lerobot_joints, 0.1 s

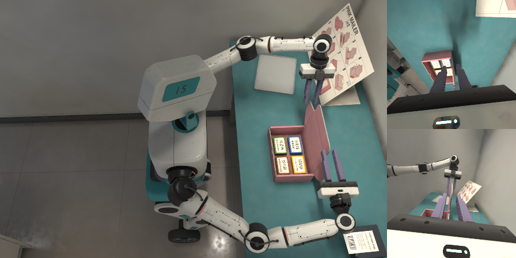R joints 71 32 -46 52 143 -82 106, 602 -107 1154, 0 100 0, 100 0 -3, 30. L joints 101 26 -79 44 110 -100 -65, 600 174 1085, -3 -42 -91, 100 -1 -3, 30. Torso joints 345. Base. Camera 149 -613 2329, -4 47 -88, 100 -1 -5
{"right_j1.pos": 70.6, "right_j2.pos": 32.1, "right_j3.pos": -45.7, "right_j4.pos": 51.8, "right_j5.pos": 143.2, "right_j6.pos": -81.6, "right_j7.pos": 105.9, "right_grip.pos": 23, "left_j1.pos": 101.0, "left_j2.pos": 25.6, "left_j3.pos": -79.1, "left_j4.pos": 44.3, "left_j5.pos": 110.4, "left_j6.pos": -100.3, "left_j7.pos": -64.8, "left_grip.pos": 23, "t1.pos": 345.2, "forward.pos": 0.0, "left.pos": 0.0, "turn_left.pos": 0.0}

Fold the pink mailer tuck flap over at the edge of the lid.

{"right_j1.pos": 70.1, "right_j2.pos": 30.5, "right_j3.pos": -44.5, "right_j4.pos": 53.1, "right_j5.pos": 141.0, "right_j6.pos": -79.8, "right_j7.pos": 107.5, "right_grip.pos": 0, "left_j1.pos": 99.6, "left_j2.pos": 26.0, "left_j3.pos": -79.0, "left_j4.pos": 46.4, "left_j5.pos": 110.1, "left_j6.pos": -98.7, "left_j7.pos": -63.9, "left_grip.pos": 0, "t1.pos": 345.0, "forward.pos": -0.2, "left.pos": 0.0, "turn_left.pos": 0.0}
